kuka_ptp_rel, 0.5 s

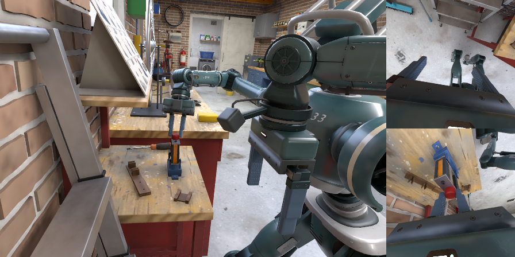R joints 117 69 -107 112 -65 73 -35, 425 -243 148, 12 41 -90, -96 26 -1, 26. L joints -11 126 35 123 -50 86 -133, 319 266 227, 0 0 -100, 0 -100 0, 110. Torso joints 303. Base. Camera 493 573 444, -15 -94 -32, -99 13 6

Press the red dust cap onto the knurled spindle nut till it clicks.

R: PTP_REL {A1 0.75, A2 0.30, A3 0.75, A4 -0.12, A5 0.62, A6 1.31, A7 0.09}
R: GRIP(1.1)
L: PTP_REL {A1 0.26, A2 -0.12, A3 0.01, A4 0.16, A5 0.05, A6 0.12, A7 0.10}
